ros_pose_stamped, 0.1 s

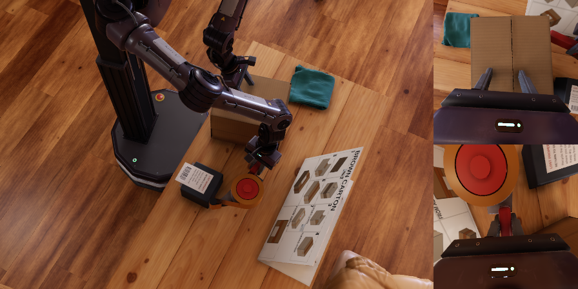R 526 -326 127, -10 -24 -97, -92 39 0, 22. L 425 -87 216, 50 -3 -86, -6 -100 0, 58. Base. Camera 564 -944 1624, -12 40 -91, 96 28 0
right_pose: {position: {x: 0.5259, y: -0.3260, z: 0.1270}, orientation: {x: 0.550, y: -0.825, z: 0.071, w: 0.106}}
right_gripper: {position: 0.0218}
left_pose: {position: {x: 0.4251, y: -0.0872, z: 0.2157}, orientation: {x: 0.965, y: -0.031, z: 0.260, w: 0.008}}
left_gripper: {position: 0.0583}
base: {forward: 0.0000, left: 0.0000, turn_left: 0.000}

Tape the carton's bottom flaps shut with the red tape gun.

right_pose: {position: {x: 0.5262, y: -0.3266, z: 0.1320}, orientation: {x: 0.549, y: -0.825, z: 0.075, w: 0.111}}
right_gripper: {position: 0.0119}
left_pose: {position: {x: 0.4254, y: -0.0862, z: 0.2138}, orientation: {x: 0.965, y: -0.030, z: 0.259, w: 0.008}}
left_gripper: {position: 0.0582}
base: {forward: 0.0000, left: -0.0002, turn_left: 0.001}
